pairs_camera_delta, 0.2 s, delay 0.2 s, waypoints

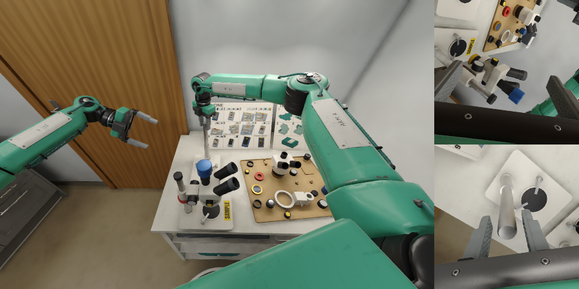R -61 -96 729, 0 73 68, 72 47 -51, 39. L -269 -41 574, 86 39 32, 50 -78 -38, 110. Base. Camera 686, 0 -73 -68

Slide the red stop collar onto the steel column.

R: position x=+0 y=-11 z=-10 rotation rx=+0.0 ry=+0.2 rz=+0.2 grip=+1 | L: position x=+0 y=+0 z=+0 rotation rx=+0.0 ry=-0.2 rz=-0.1 | base forward=+0 left=+0 turn_left=+0.0
